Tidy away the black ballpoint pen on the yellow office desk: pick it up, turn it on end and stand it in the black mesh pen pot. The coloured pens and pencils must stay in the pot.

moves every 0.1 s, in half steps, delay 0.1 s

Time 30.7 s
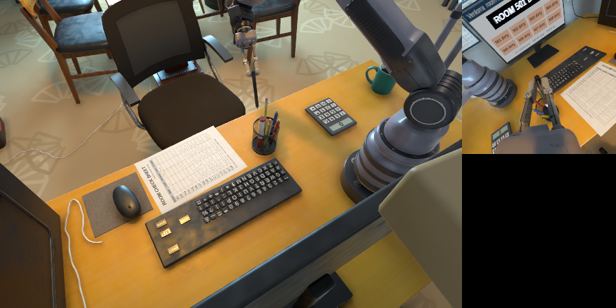C553 R509625412516542411401512488008

R514610501
R514608501
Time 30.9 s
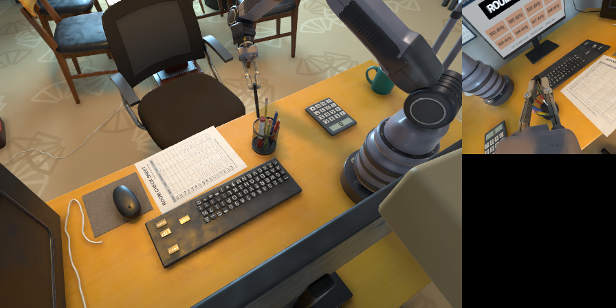C553 R511637412516542410401512488008

R512596503
R510580503
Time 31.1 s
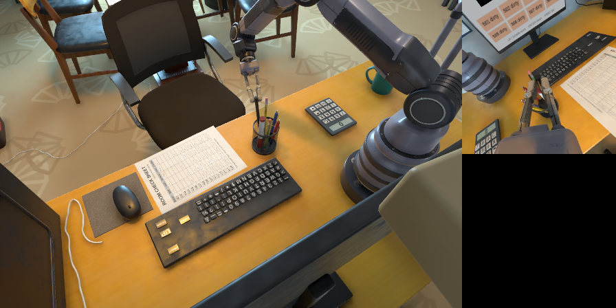C553 R513648412516542410401512488008

R508560501
R506542500
